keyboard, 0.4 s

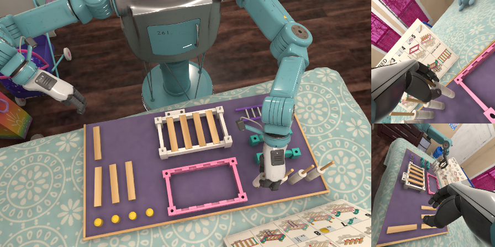R -347 611 371, 0 100 -1, 92 0 -38, 32, tips 15 24 124, 24 70 125, 6 70 125. L 204 723 189, 0 100 0, -13 0 99, 15, tips 15 -32 124, 25 -63 125, 5 -62 124. Base. Camera 876, -3 89 45, 100 3 0

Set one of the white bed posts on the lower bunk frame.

R> x1 L> a95 r14 w34 e24 x15 thumb 0 3 1 index 0 -1 1 middle 0 -1 1
